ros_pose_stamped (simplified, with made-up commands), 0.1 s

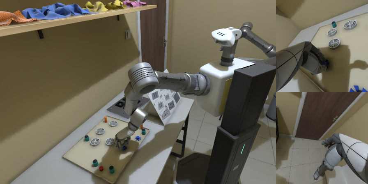R 427 -521 362, 0 0 -100, 100 0 0, 104, tips 9 -10 133, 25 112 135, 7 113 135, -11 113 131. L 167 631 34, 0 0 -100, -13 -99 0, 12, tips 16 -36 134, 26 -65 135, 6 -65 135, -11 -43 69. Base. Camera -539 856 819, 78 -38 -49, -46 -89 -5
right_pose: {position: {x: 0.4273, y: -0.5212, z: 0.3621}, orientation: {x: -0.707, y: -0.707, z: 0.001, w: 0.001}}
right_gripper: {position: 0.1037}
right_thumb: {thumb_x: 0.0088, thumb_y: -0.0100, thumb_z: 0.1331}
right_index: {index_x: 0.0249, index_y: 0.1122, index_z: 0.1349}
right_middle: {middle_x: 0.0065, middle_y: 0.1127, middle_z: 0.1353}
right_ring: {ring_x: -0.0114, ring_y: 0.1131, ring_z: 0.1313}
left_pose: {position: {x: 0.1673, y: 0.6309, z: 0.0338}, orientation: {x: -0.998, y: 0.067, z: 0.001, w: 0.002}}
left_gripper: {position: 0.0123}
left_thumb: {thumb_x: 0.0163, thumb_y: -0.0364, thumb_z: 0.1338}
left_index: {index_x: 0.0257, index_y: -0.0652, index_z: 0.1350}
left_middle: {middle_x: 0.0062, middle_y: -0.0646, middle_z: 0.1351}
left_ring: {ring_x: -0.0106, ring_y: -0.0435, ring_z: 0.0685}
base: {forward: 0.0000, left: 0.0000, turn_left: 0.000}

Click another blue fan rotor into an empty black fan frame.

right_pose: {position: {x: 0.4264, y: -0.5218, z: 0.3622}, orientation: {x: -0.707, y: -0.707, z: 0.001, w: 0.002}}
left_pose: {position: {x: 0.1838, y: 0.6281, z: 0.0578}, orientation: {x: -0.997, y: 0.071, z: 0.001, w: 0.002}}
left_gripper: {position: 0.0000}
left_thumb: {thumb_x: 0.0169, thumb_y: -0.0459, thumb_z: 0.1310}
left_index: {index_x: 0.0245, index_y: -0.0593, index_z: 0.1332}
left_middle: {middle_x: 0.0063, middle_y: -0.0587, middle_z: 0.1332}
left_ring: {ring_x: -0.0106, ring_y: -0.0435, ring_z: 0.0663}
base: {forward: -0.0001, left: 0.0000, turn_left: 0.000}
